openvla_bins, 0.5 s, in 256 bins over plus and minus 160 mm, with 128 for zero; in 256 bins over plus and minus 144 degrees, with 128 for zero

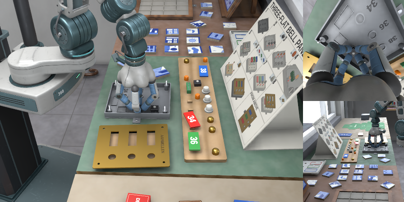R -42 14 1167, 3 80 60, 100 1 -7, 19, tips 0 -19 156, 19 0 157, 0 18 157, -18 0 157. Base. Camera 725, -3 -80 -59

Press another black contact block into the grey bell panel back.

128 128 128 128 128 128 46 128 117 132 146 128 135 128 145 135 109 128 135 128 128 128
